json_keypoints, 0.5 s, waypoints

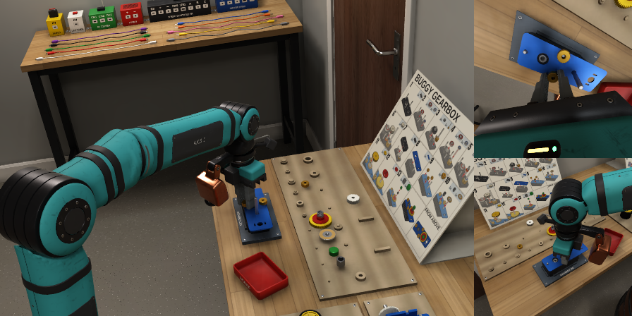R 652 -100 65, 0 0 -100, -40 -92 -1, 20. Camera -428 -597 928, 77 36 -53, 37 -93 -10
{"arm": {"points": [651.3, -100.7, 185.1, 659.4, -81.9, 65.2, 643.7, -118.4, 65.0]}}

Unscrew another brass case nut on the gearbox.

{"arm": {"points": [651.2, -100.1, 185.0, 677.0, -90.1, 65.0, 626.0, -109.8, 64.9]}}
